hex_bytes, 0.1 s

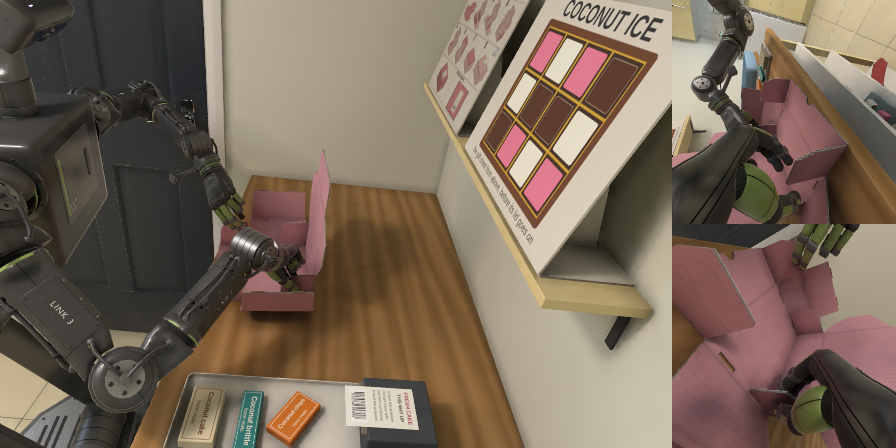R -32 658 814, 51 86 7, -11 -2 99, 0, tips 13 39 124, 22 52 124, 6 51 124, -10 43 56, -22 42 51. L -190 627 1026, 65 76 6, -9 0 100, 31, tips 15 -24 124, 24 -70 125, 6 -70 125, -10 -40 66, -22 -40 59. Base. Camera 706, 5 51 86, 100 -10 0

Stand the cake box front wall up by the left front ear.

800800800800800800FEE80080080080080080080080080080080080080080080080D804815800800800ABA800800800800800800800800800800800800800800800800800800
